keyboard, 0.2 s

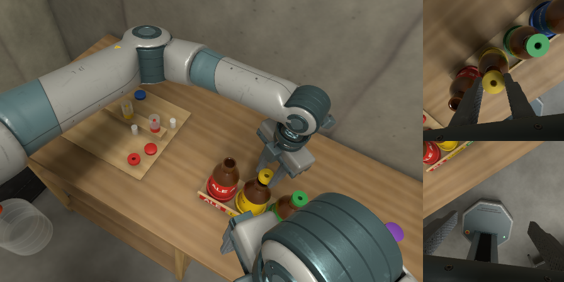R 100 459 41, 0 100 0, 37 0 -93, 128. L 206 637 325, 0 100 0, 51 0 -86, 38. Base. Camera 848, 9 83 55, 99 -10 0

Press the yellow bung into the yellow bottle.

L> a1 f5 x38
